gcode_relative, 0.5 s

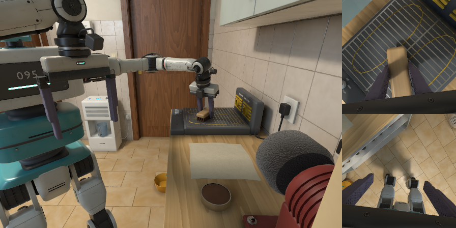R 366 72 213, 0 0 -100, 0 -100 0, 128. L 308 661 61, -5 30 -95, 99 15 0, 44. Camera 820 -72 408, -67 64 -37, 69 72 -1

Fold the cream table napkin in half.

T1 G91 G1 X0.0 Y-0.1 Z0.0
T2 G91 G1 X0.2 Y-0.2 Z0.7 A0.0 B0.0 C0.0 S78.6
